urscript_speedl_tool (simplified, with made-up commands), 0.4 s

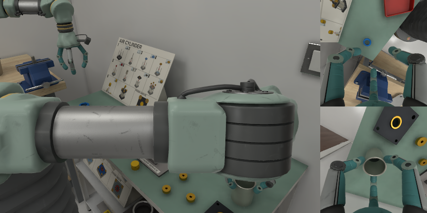R 218 497 443, 0 100 0, -67 0 75, 52, tips 0 -31 146, 31 18 147, -30 18 147. L -374 347 947, 1 100 -1, 25 -1 -97, 71, tips 0 48 147, 36 -21 147, -36 -21 147. Base. Camera 566, -1 50 86, 100 3 0

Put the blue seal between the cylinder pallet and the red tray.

right: speedl(in_tool([0.000, 0.000, 0.000, 0.00, 0.00, 0.00]), a=5)
right: rq_move(188)
right: set_thumb([0.000, 0.000, 0.000])
right: set_index([0.000, 0.000, 0.000])
right: set_middle([0.003, 0.001, 0.000])
left: speedl(in_tool([-0.004, -0.054, 0.113, 0.00, -0.02, 0.56]), a=5)
left: rq_move(180)
left: set_thumb([0.000, -0.018, -0.003])
left: set_index([-0.009, 0.006, -0.003])
left: set_middle([0.008, 0.006, -0.003])
set_base([0.000, 0.000, 0.000])
